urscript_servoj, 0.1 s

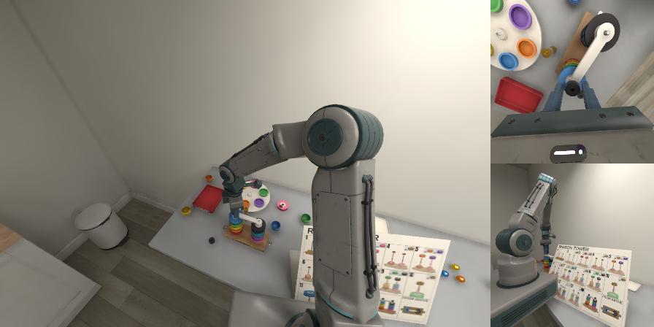R joints -4 32 38 115 -28 43 -51, 430 259 163, 0 0 -100, -94 -35 0, 34. Torso joints 610. Base. Camera 8 161 780, 75 10 -65, 13 -99 0
servoj([-0.0767, 0.5502, 0.6690, 2.0014, -0.4947, 0.7584, -0.8852])
rq_move(176)
set_torso([0.610])
set_base([0.000, 0.000, 0.0000])

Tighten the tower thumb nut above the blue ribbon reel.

servoj([0.0063, 0.5913, 0.7835, 2.0004, -0.5893, 0.7952, -1.2877])
set_base([0.000, 0.000, 0.0003])
